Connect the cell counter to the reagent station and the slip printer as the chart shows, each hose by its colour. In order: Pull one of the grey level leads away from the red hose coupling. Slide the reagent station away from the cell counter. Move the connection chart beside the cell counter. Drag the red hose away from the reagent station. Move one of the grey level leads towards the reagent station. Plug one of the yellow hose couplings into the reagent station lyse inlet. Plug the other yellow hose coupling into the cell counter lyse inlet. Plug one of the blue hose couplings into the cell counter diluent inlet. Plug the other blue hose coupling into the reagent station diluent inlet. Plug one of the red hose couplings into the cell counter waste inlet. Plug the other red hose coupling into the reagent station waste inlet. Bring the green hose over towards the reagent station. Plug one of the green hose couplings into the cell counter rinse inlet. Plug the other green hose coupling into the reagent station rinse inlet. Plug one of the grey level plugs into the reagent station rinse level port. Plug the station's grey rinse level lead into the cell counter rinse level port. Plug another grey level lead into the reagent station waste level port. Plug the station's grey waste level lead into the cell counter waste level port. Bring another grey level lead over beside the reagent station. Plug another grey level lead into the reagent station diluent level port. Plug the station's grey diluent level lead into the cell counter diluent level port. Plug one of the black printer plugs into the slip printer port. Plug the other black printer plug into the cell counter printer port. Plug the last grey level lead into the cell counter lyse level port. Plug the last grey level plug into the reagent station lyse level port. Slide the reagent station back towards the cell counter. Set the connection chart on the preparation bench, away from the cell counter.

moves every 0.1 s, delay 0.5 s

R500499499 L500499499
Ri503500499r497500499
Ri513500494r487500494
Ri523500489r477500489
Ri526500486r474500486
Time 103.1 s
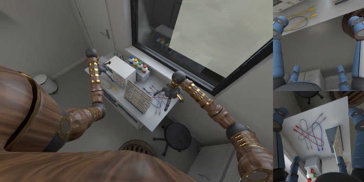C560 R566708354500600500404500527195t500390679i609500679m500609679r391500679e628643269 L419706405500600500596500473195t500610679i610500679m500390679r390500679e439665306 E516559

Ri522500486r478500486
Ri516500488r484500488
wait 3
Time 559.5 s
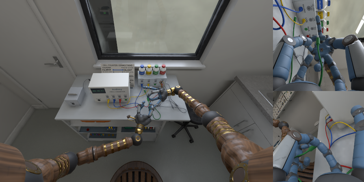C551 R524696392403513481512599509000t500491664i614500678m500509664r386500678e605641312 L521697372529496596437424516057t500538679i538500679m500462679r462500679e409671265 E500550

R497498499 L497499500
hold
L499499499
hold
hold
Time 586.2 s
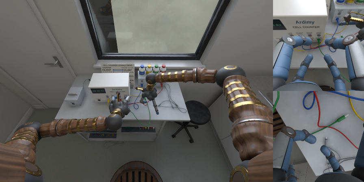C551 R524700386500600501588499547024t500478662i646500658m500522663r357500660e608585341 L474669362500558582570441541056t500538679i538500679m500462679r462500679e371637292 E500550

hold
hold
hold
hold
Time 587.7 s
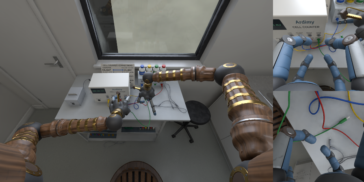C551 R520699384500600501590500544024t500478662i646500658m500522663r354500657e606585342 L474669362500558582570441541056t500538679i538500679m500462679r462500679e371637292 E500550

B537500500
B532500500
B523500500
B513500500
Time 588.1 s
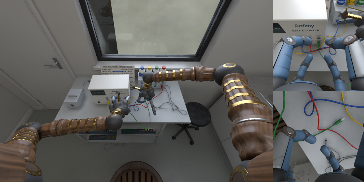C551 R520699385500600501590499544024t500478662i646500658m500522663r354500657e605586346 L474669363500557582570441541056t500538679i538500679m500462679r462500679e371637295 E500550

hold
hold
hold
hold
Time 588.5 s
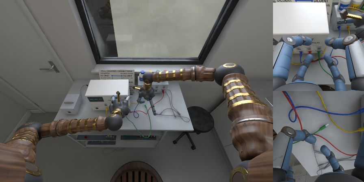C551 R520699383500600500590500544024t500478662i646500658m500522663r354500657e606585341 L474670361501558582570441541056t500538679i538500679m500462679r462500679e371637291 E500550

hold
hold
hold
hold
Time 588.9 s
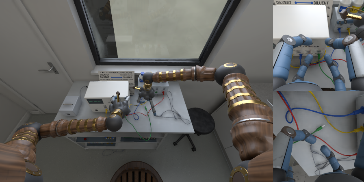C551 R520698384500600501590499544024t500478662i646500658m500522663r354500657e606585342 L474669362501557582570441541056t500538679i538500679m500462679r462500679e371637292 E500550

hold
hold
R501509502500498500500t500499500m500501500 L507502494500500499500
R501521506500496500500 L516505489500500498500
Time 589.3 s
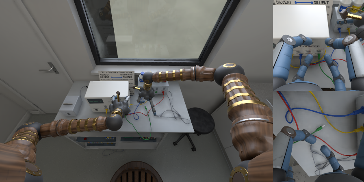C551 R520699384500600500590500544024t500478662i646500658m500522663r354500657e606585342 L474670362500558582570441541056t500538679i538500679m500462679r462500679e371637291 E500550

R501533509500493500500e487521501 L525509483500500497500
R502541510500490500500e483524501 L531511479501500495500
R502544509500489500500e481527500 L533511477501500495500
R501542506501491501500e484527498 L531511478501500495500
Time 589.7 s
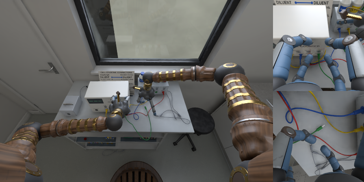C551 R520699384500600501590500544024t500478662i646500658m500522663r354500657e605586342 L474669362501558582570441541056t500538679i538500679m500462679r462500679e372637292 E500550

R501534502501495501500e488523497 L525509482500500496500
R500523499e490517498 L517506487500500498500
R500511499 L508502493
L502500498
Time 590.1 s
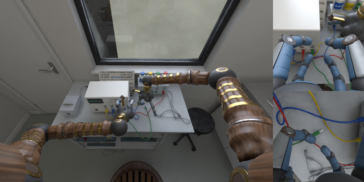C551 R520715388500600499583500555025t500477662i646500658m500523663r354500657e599596342 L485673355504557582566437541056t500538679i538500679m500462679r462500679e381646292 E500550

hold
hold
Rt500502500m500497500
Rt500505500m500495500
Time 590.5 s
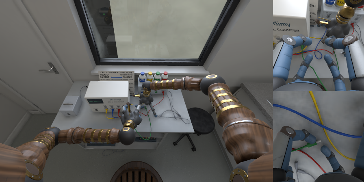C551 R520728390500600500580501561025t500477662i646500658m500523663r354500657e595603341 L495677348506557582563434541056t500538679i538500679m500462679r462500679e388651291 E500550

hold
Rt500505501m500495500
Rt500505501m500495500
Rt500505500m500495500
Rt500506500m500494500
